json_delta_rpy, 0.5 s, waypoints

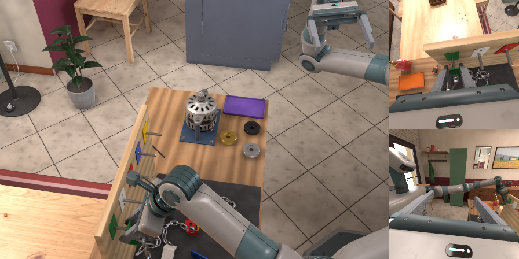R 383 -130 538, -16 98 -7, 98 15 -13, 128. L 865 396 292, 53 1 -85, 2 -100 0, 35. Base. Camera 608 865 1203, 13 -67 -73, -98 -19 0

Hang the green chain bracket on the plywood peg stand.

{"right": {"position": {"x": -0.1, "y": -0.2, "z": 0.0}, "rotation": {"roll": 0.0, "pitch": -0.1, "yaw": 0.0}}, "left": {"position": {"x": 14.5, "y": 0.0, "z": 0.5}, "rotation": {"roll": 0.1, "pitch": -3.1, "yaw": 0.0}, "grip": 0.19}}
